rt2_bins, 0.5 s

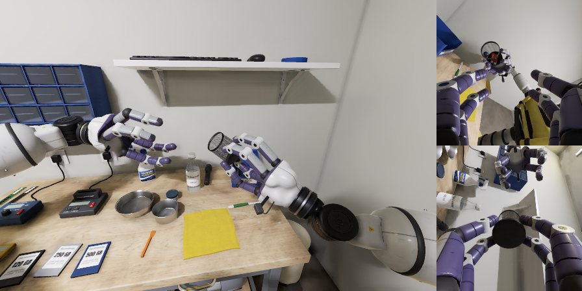R 697 54 284, 49 82 30, -40 -9 91, 51, tips 30 -39 232, 29 37 232, -29 41 233, -29 -42 233. L 629 281 336, -4 -100 -6, -58 -2 81, 110, tips 29 68 235, 29 -68 234, -29 -68 235, -29 68 235. Camera 170 15 526, 91 15 -37, 16 -99 0

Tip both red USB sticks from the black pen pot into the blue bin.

0 170 103 113 141 154 68 210 128 128 128 128 128 128 128 128 128 128 128 128 129 138 129 128 128 128 116 128 128 128 128 128 128 128 128 128 128 128 128
